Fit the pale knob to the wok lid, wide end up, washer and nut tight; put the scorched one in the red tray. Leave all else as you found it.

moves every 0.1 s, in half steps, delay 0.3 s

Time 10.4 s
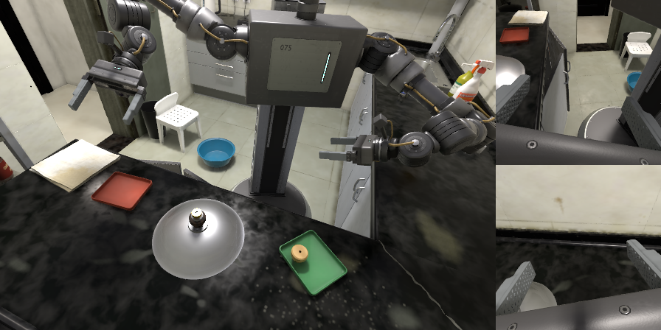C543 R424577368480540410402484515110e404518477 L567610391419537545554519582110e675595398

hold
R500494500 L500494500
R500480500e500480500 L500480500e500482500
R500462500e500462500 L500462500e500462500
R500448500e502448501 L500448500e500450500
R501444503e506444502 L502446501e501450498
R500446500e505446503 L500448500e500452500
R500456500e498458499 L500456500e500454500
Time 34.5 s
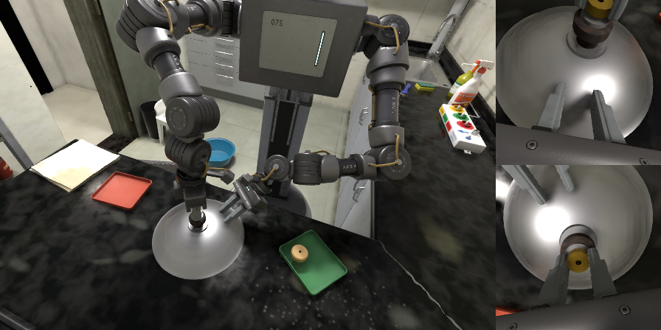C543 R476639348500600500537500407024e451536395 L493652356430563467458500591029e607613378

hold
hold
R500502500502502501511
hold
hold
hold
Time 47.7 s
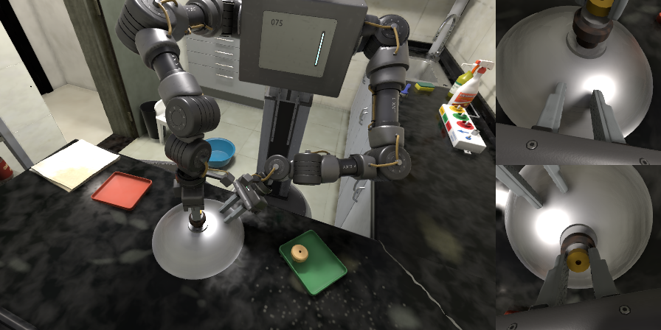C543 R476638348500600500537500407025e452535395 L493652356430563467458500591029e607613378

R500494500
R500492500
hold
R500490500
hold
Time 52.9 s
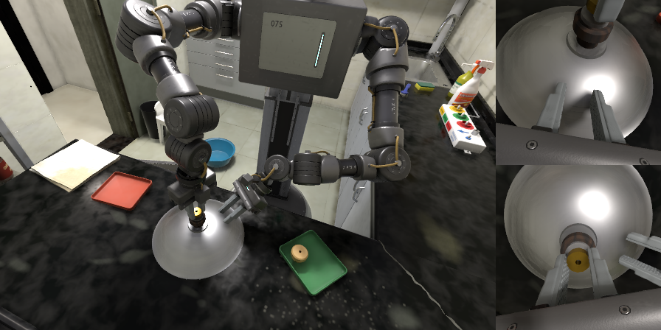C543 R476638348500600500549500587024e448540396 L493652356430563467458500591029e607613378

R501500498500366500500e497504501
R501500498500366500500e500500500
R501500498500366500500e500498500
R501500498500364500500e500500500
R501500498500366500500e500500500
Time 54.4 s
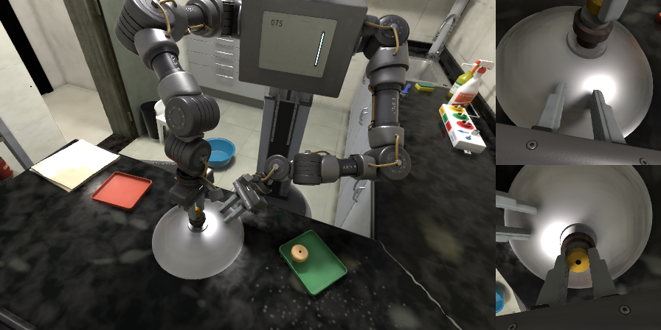C543 R476638349500600500471500404024e450537395 L493652356430563467458500591029e607613378

R501500498500372500500
R501500498500414500500
R501498498500462500500
R501494498
R501492498
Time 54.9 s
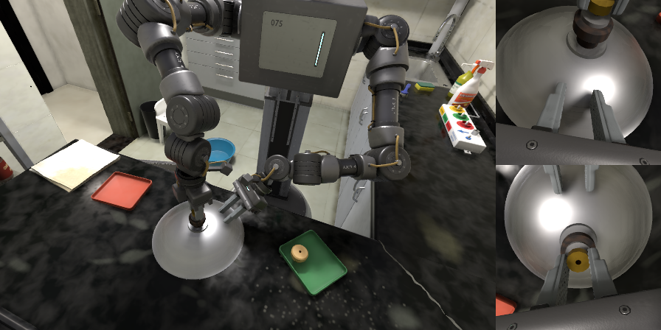C543 R476638348500600500566500425024e453532395 L493652356430563467458500591029e607613378

R501490498
hold
hold
R501496498
R502500501500500500511
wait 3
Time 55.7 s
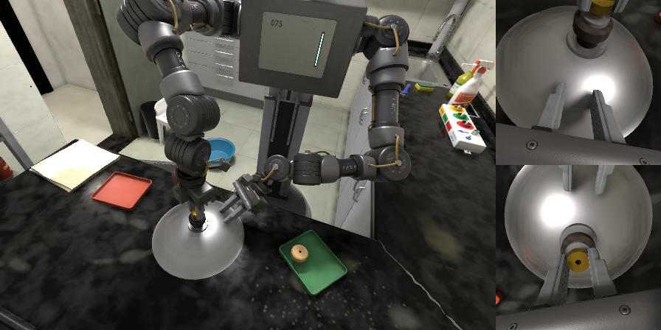C543 R476638348500600500569500427024e453532395 L493652356430564467458500591029e607613378

R498504499500510500500
R498502499500550500500
R498502499500596500500
R498502499500626500500
R498502499500634500500
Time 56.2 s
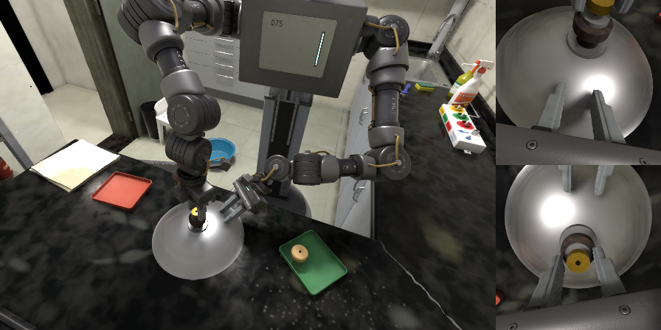C543 R476638348500600500568500426035e453532395 L493652356430563467458500591029e607613378

R498500499500636500500
R500502500500634500500
R500502500500632500500
R500502500500632500500
R498500499500634500500
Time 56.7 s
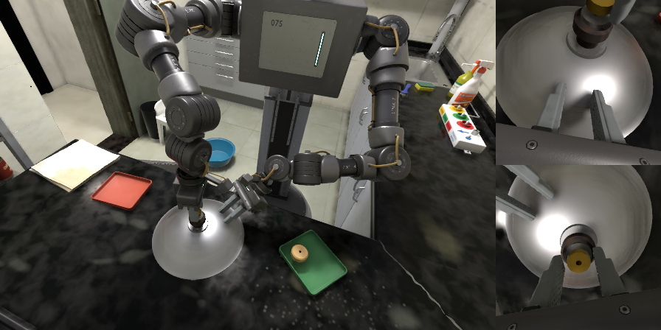C543 R476638348500600500478500402035e449539395 L493652356430563467458500591029e607613378

R498500499500636500500e492520502
R500500500500636500500e497506501
R501502498500634500500e498498499
R500502500500632500500e500498500
R498502499500632500500e497502501
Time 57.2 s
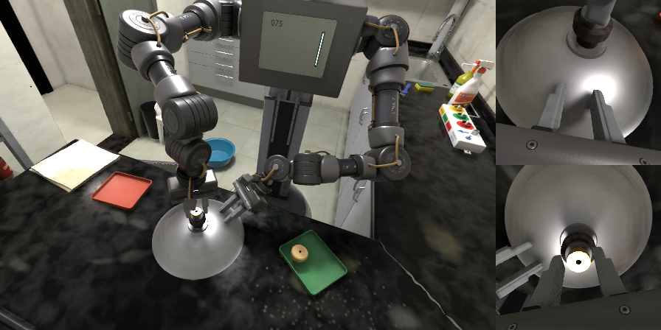C543 R476638348500600500403500477035e446546396 L493652356430563467458500591029e607613378

R498500499500634500500e500496500
R500502500500634500500e500502500
R501498498500634500500e500500500
R500502500500634500500e500500500
R498502499500634500500e500502500
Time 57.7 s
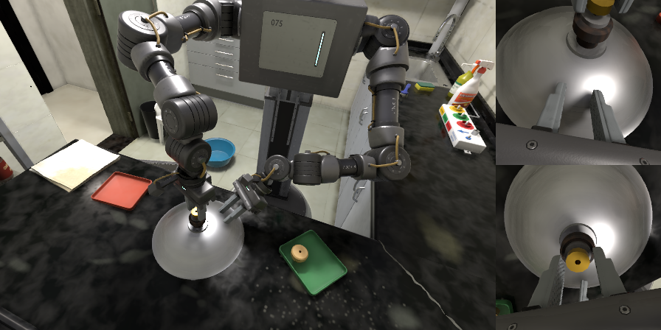C543 R476638349500600500446500584035e446546396 L493652356430563467458500591029e607613379

R499500497500634500500e503500499
R500500500501634498500e500498500
R500502500501634498500e500498500
R498500499500634500500e500496500
R500502500500634500500e502502501
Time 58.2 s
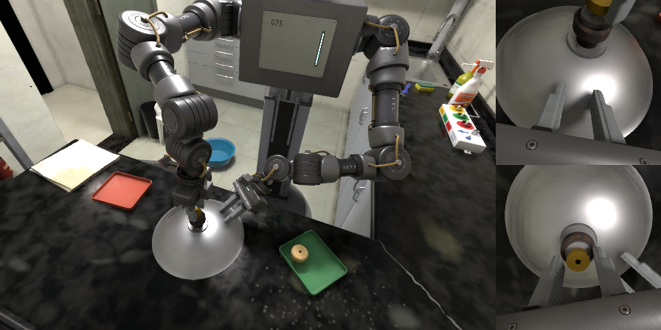C543 R476638349500600500552500585035e446546396 L493652356430563467458500591030e607613378

R501500498500634500500e500504500
R500502500500624500480
R498502499500584500500
hold
R499500497500508500500
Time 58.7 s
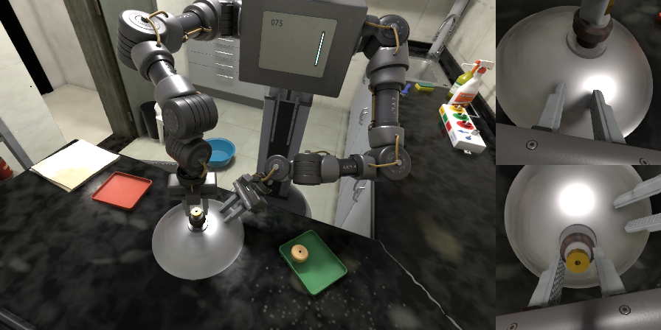C543 R476638349500600500600500491035e446547396 L493652356430563467458500591030e607613378

R499500497501492498500
R499500497501450498500e501486498
R499500497500404500500
R499500497500372500500e507466497
R501500498500364500500
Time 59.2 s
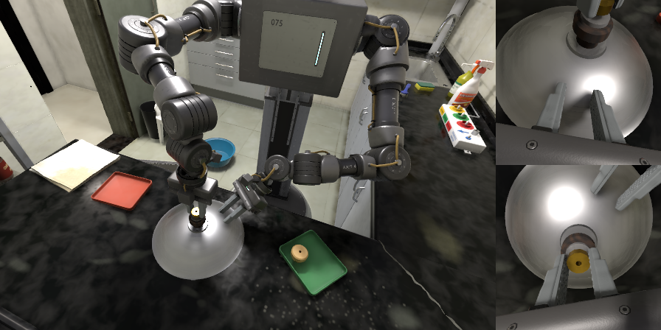C543 R476638349500600500595500468025e446547396 L493652356430563467458500591029e607613378

R501500498500364500500
R501500498501366498500e513464499
R501500498501366498500
R501500498500366500500e507480500
R501500498500366500500e500498500
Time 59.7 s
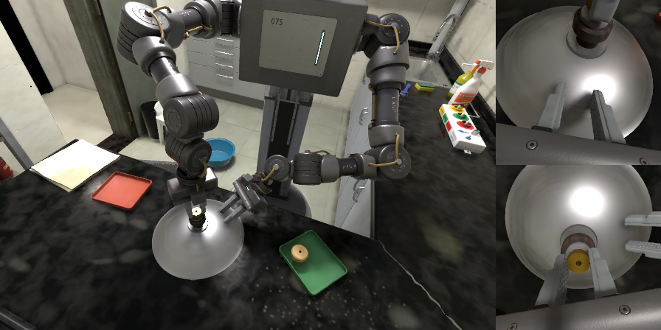C543 R476638349499600500575500566025e448540396 L493652356430563467458500591029e607613379

R503500499500366500500
R503500499501366498500e503496499
R502500501501366498500e500500500
R502500501501366498500e497504501
R502500501500366500500e497502501
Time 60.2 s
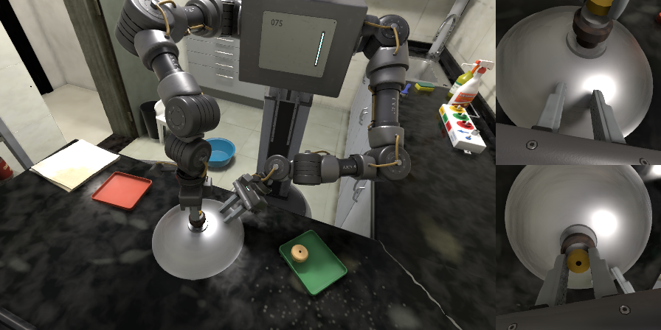C543 R476638348499600500473500596025e450537395 L493652356430564467458500591029e607613378

R502500501500366500500e500500500
R502500501501366498500e500500500
R501502503501366498500e497504501
R501500503501366498500e497502501
R499500502500366500500e497502501
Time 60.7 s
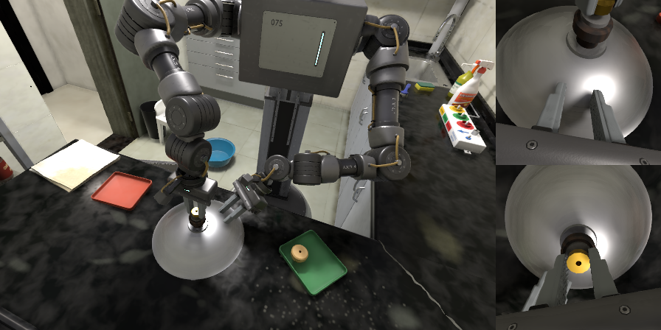C543 R476638348499600499402500518025e450537395 L493652356430563467458500591029e607613378

R499500502502366501500e500500500
R499502502500366500500e503498499
R499502502500366500500e500500500
R499500502500366500500e500500500
R497500501502366501500
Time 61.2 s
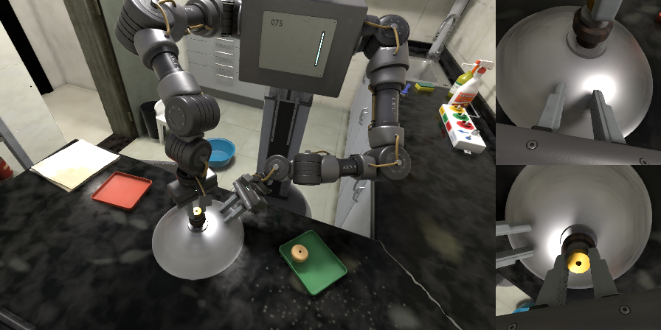C543 R476638348500600500441500419025e450537395 L493652356430563467458500591029e607613379

R498500499502366501500
R498500499500374500500
R498500499500416500500
R498498499500464500500
R498494499
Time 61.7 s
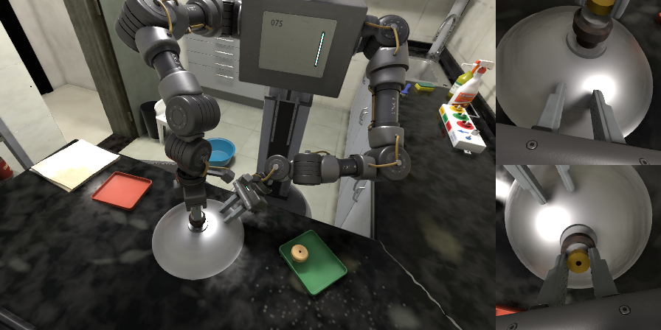C543 R476638348500600500547500412025e452534395 L493652356430563467458500591029e607613378

R500492500
R500492500500500500500
hold
hold
hold
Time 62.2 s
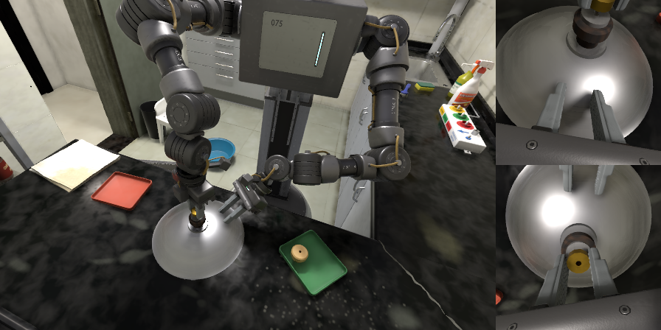C543 R476637349500600500568500427025e452531395 L493652356430563467458500591029e607613378

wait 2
R498500499
R498496499500502500500
R498490499500506500500
R498486499500512500500
R496484499500522500500
R488484500500530500500
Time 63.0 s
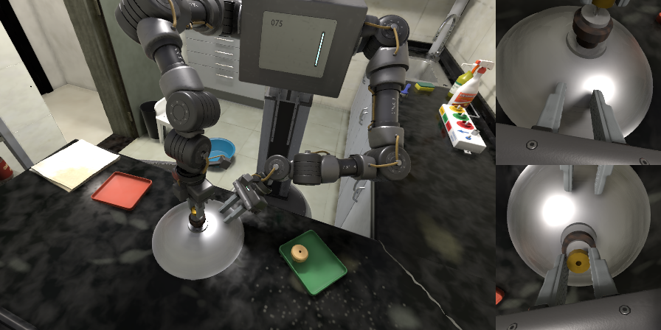C543 R476636349500600500568500427025e452531395 L493652356430563467458500591029e607613378

R474486502500534500500
R463490505501538498500
R450500507501540498500 L502508501502498497500
R441508506500540500500 L502504501
R435520508500540500500 L502496501503498495500
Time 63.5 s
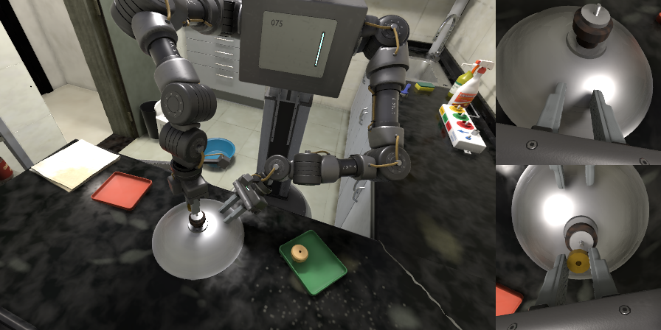C543 R472632349500600500548500412025e448530397 L493652356430563467458500591029e607613378

R437528509500540500500 L500486500504496493508
R438540510500540500500 L497470498506494492500
R438544510499538502500e460554514 L491462499507494490500
R438550510499538502500e457562517 L483456496506492487500
R438552510500540500500 L477454495506492487500
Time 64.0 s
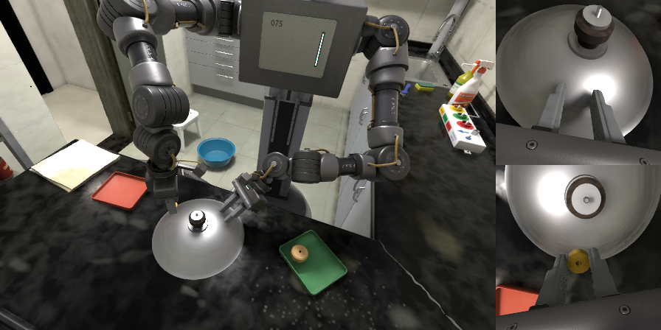C543 R459636351501600500519500402025e440533401 L493651356433566467456500590029e606612378

R438554510500540500500 L471452493506492487500
R440552508500538500500 L469452492508492488500
R444550509499536502500 L469452492508492488500
R450548507499534502500 L469458492508492488500
R461544505500526500500 L467468488505492489500
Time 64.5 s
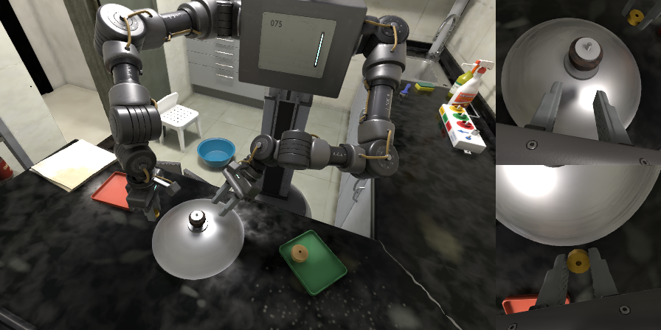C543 R442650353500600500483500401025e430548405 L487639355442575467450499586038e589603373

R472542503500518500500 L468478484505492489500
R484534502500510500500 L470488480508492488500
R494526501 L471496479508492488500
R500518500 L473502480507492490500
R500510500 L477502480503494492500
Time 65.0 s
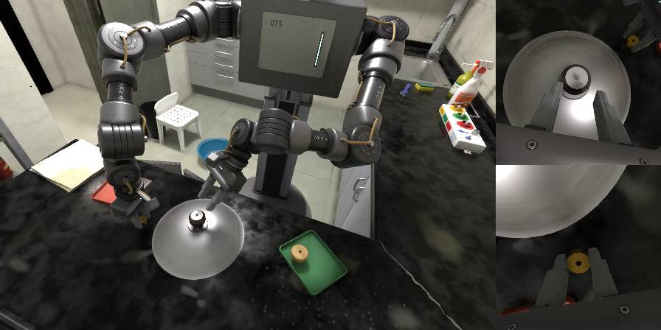C543 R433660354500600500464500407025e428557406 L480632351452582468444499583038e573592372

R500504500 L483500486502496494500
R502502501500500500516 L491500492
L495500497501498498500
hold
hold
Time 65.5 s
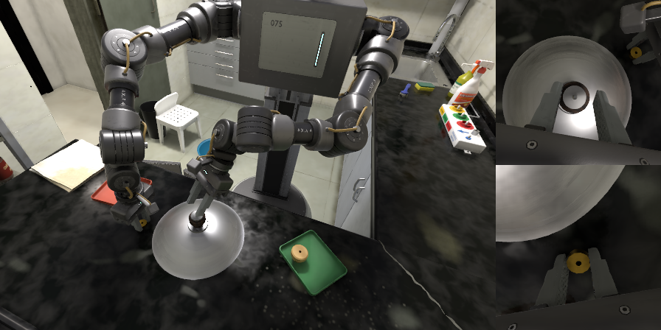C543 R433663354500600500463500407028e429559406 L474632348459586469440500580038e564585373

hold
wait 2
R500494500 L501504498
R500486500 L501510498
R501474498498504499500 L502518501
R501466498497508498500 L502524501
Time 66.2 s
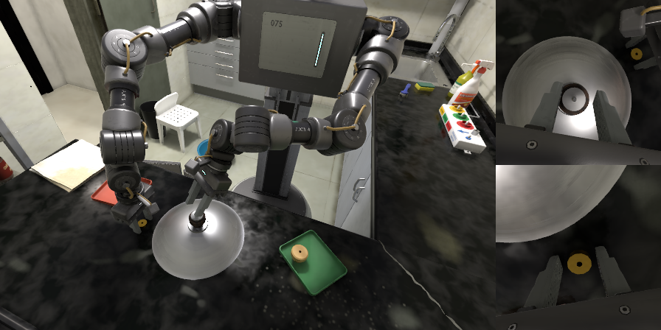C543 R433663354500600500463500407041e429559406 L474632347459586469440500580038e563585373

R501460498495514497500 L502526501
R501456498492520494500 L502526501
R502456497488528492500 L502520501
R502458497487534491500 L502514501
R501458496485538490500
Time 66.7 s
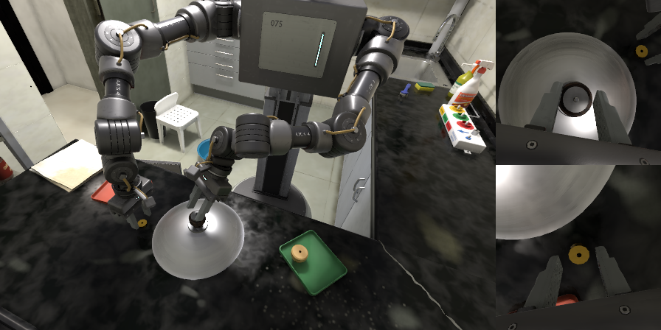C543 R433655354502600496455498410041e424553409 L474638347459586469440500580038e565588374

R501458496485538490500 L500502500500500500484
R499464497487534491500
R501470498488530492500
R501478498492522494500
R501484498495514497500
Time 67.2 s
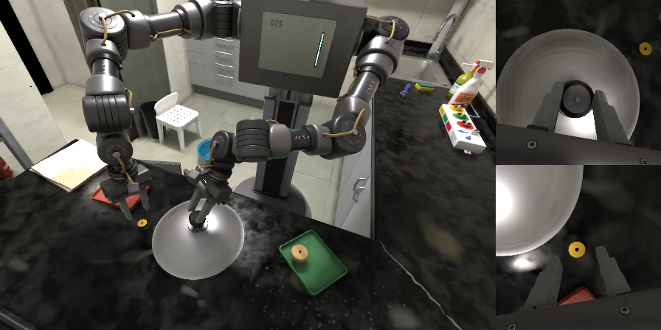C543 R434646353506599484433493426041e416550417 L475640347459586469440500580030e565589374

R501492498 L500498500500500500492
R501496498498502499500
hold
hold
R500500500500502500500 L500496500
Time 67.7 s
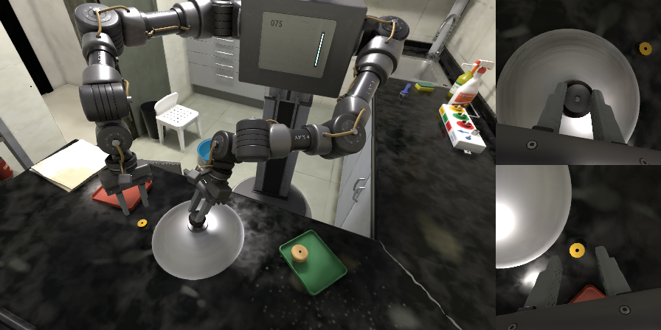C543 R434641353507597478423492437041e412549421 L475640347459586469440500580029e565588374

R503498499498506499500 L500492500
R504494498497510498500 L500486500
R506490499495512497500 L500480500499498502500
R507488500493516496500 L503474499499496502500
R508488498492520494500 L506472494500494500500
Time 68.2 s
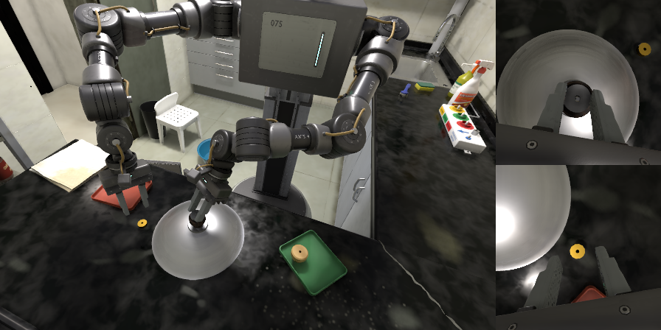C543 R434641352507597477421491440041e411549422 L475638347459586469440500580029e565588374

R509486497492522494500 L519476486500492500500
R508486496492522494500 L529482478500490500500
R508486498492520494500 L548494467500488500500
R511486498492520494500 L558506459500488500500
R514486497492522494500 L566524455500488500500e552524486
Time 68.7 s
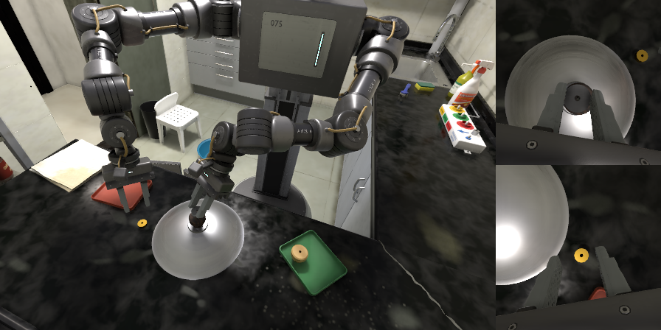C543 R436638352507595469412492454041e408549425 L477633345460586467436500577029e566586372

R519488496492522494520 L564536454500490500500e554530490
R532490495492522494500 L564548454500490500500
R548492493492522494500 L564556454500488500500
R565494492492520494500 L563560455500488500500
R576496490492520494500 L562560457500488500500
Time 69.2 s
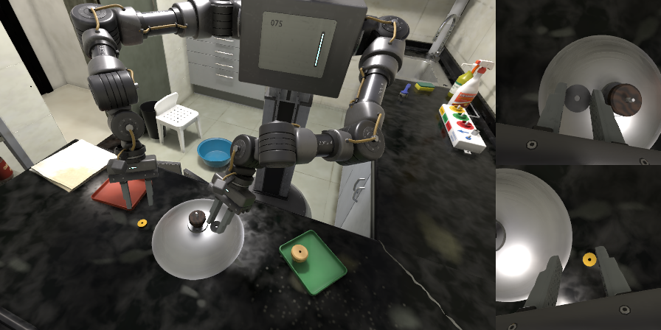C543 R440635351505592462404493471044e407550427 L492639334464586463429500570029e578591369

R582498492492522494500e532502459 L560558460500490500500
R582500492492522494500 L552556465500490500500
R583498490492522494500 L539550473
R582498492492520494500 L525544483500496500500
R574498494493518496500 L513536492
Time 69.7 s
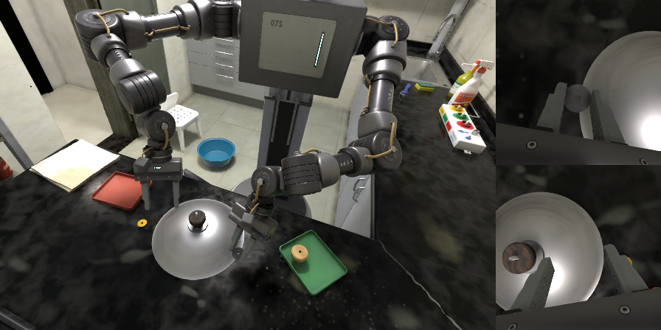C543 R457634349501589455401496489061e413551419 L507653324468586460422500563029e590597369

R562498493493516496500 L504528498
R544498495495512497500 L500520500
R528500497497508498500 L499512502
R514500500
L499500502500500500510
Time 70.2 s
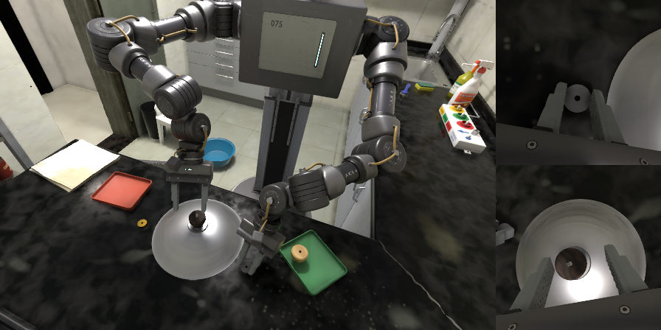C543 R474634347498586450400500504061e424554410 L510661322468586460421500562029e593600370

R502500501
hold
hold
hold
hold
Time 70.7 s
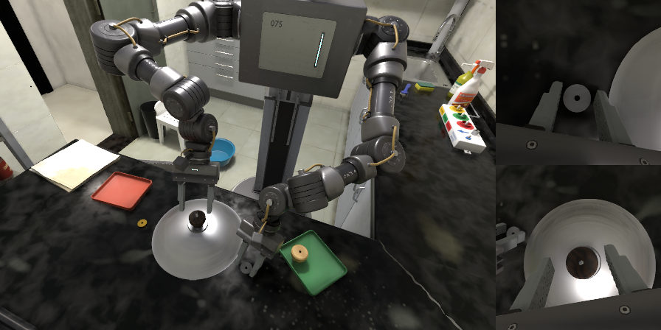C543 R476634347497586449400500506061e425554408 L510662322468586460421500562039e593600370

R500504500 L500494500499498502500
R500510500 L503486499
R500520500 L509470501497496501500
R500526500 L519456503497494501522
R500532500 L539448506497490501500
R500536500 L557446511499490502500
R502532501 L574456515499490502500e555510503
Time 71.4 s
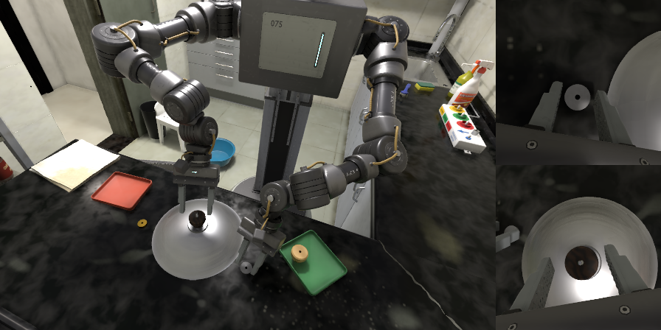C543 R476637347498586449400500506061e426556408 L511657322469585458420500560039e595600369

R502526501 L588470520499490502500
R502516501 L597486521497488501500
R499510502 L597498521497488501500e584498500
L589502518497490501500e585478491
R499502502500500500474 L576504516500492500500e576464486
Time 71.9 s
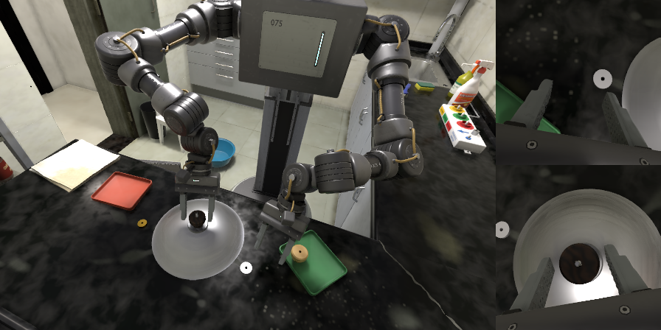C543 R476644347497586449400500506061e426561409 L527648326471584454415500553061e606601369

R500500500 L556504513500494500500e554470490
L535502509e533478493
L518502505e520484494
Le509486494
hold
